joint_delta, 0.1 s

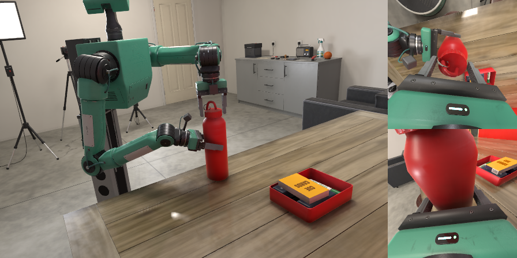R joints -12 3 3 126 -146 47 -29, 543 -208 151, 89 35 -29, 37 -93 0, 89. L joints 89 -11 -87 71 -92 93 -165, 535 -210 282, 0 0 -100, 92 38 0, 78. Torso joints 656. Camera 748 -1230 576, -26 91 -32, 96 25 -9

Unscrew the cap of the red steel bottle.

R499500500502501499500490 L500499500500501501500471
